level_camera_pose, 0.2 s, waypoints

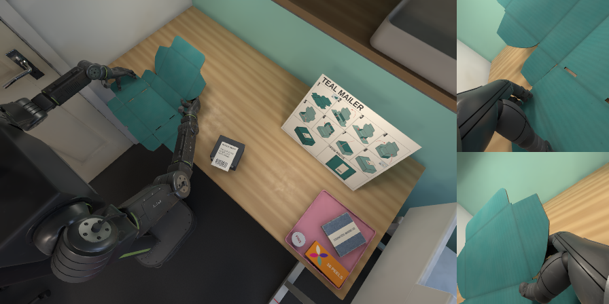R -192 873 594, -60 27 75, 80 15 58, 38, tips 10 15 103, 18 76 105, 4 55 105, -10 56 102, -23 58 91. L -515 924 714, 1 100 3, -68 3 -73, 81, tips 13 11 103, 18 -89 104, 4 -91 104, -11 -90 102, -24 -88 86. Base. Camera 1736, 1 94 34, 100 -1 0
R452718399440527575580515558038t500500500i500500500m500500500r500500500l500500500 L371731429501600503432503427081t500500500i500500500m500500500r500500500l500500500 B500500500

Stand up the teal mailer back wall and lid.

R447713394437521575577513562027t501505501i500487500m499501500 L371733428500600501432500426074t499499500m498508503
